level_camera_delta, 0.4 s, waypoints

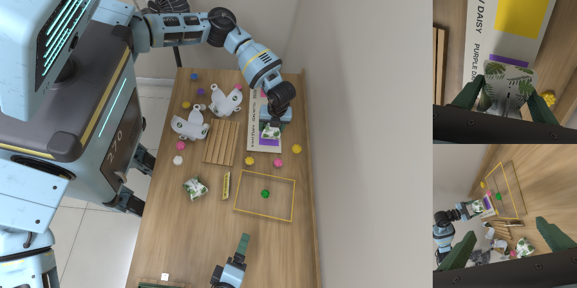R 43 748 61, 32 58 75, -22 82 -53, 100. L 191 861 524, 0 100 -1, 99 0 -12, 70. Base. Camera 1735, -3 88 47, 100 3 0

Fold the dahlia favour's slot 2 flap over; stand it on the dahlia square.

R501500500500499500500 L502504506500501500497 B500500500
